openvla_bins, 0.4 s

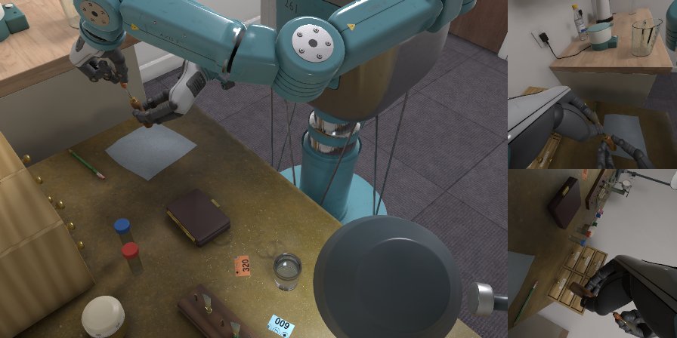R -214 -110 873, -92 29 28, 0 70 -71, 11, tips 14 32 125, 21 57 126, 4 58 125. L -245 -165 810, 27 39 88, 96 -5 -27, 0, tips 15 -39 124, 16 -56 126, 7 -44 68. Camera 714, -1 -69 -72

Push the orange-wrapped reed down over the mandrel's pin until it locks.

128 128 128 128 128 128 0 128 128 128 128 128 128 128 128 128 130 132 133 128 128 128 1 128 128 128 128 128 128 128 128 128
